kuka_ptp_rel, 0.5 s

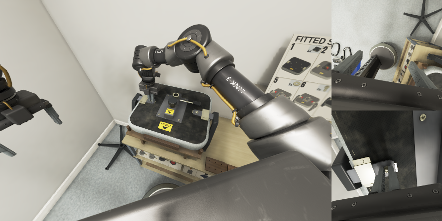R joints 103 -6 -129 57 -61 32 11, 637 -62 260, 1 -1 -100, -56 -83 0, 10. L joints 145 38 -127 130 -74 38 -135, 377 314 453, -11 12 -99, 81 -57 -16, 110. Torso joints 810. Base. Head -15 50. Camera 124 -20 752, 62 -17 -77, -26 -97 0

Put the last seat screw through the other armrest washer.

R: PTP_REL {A1 0.11, A2 0.61, A3 0.20, A4 0.70, A5 0.03, A6 -0.39, A7 -0.01}
R: GRIP(0.0)
L: PTP_REL {A1 0.02, A2 -0.10, A3 0.09, A4 0.06, A5 0.05, A6 0.06, A7 0.18}
SET_base({forward 0.0, left 0.0, turn_left 0.05})
